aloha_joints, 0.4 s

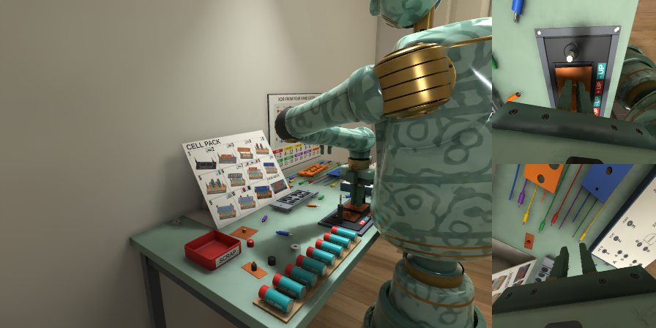R joints 116 73 -119 113 -117 92 -117, 420 -383 157, 1 0 -100, -79 -62 0, 22. L joints 83 -18 -111 98 101 -92 37, 226 -134 39, 1 1 -100, -93 37 -1, 11. Torso joints 327. Base. Camera 21 779 388, 57 -79 -22, -82 -58 -5
[1.440, -0.320, -1.934, 1.708, 1.754, -1.609, 0.639, 0.10, 2.019, 1.275, -2.082, 1.968, -2.050, 1.606, -2.046, 0.20, 0.327, 0.000, 0.000, 0.000]

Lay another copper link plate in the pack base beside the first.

[1.429, -0.321, -1.938, 1.697, 1.746, -1.603, 0.626, 0.00, 2.020, 1.275, -2.082, 1.968, -2.050, 1.606, -2.046, 0.20, 0.327, 0.000, 0.000, 0.000]
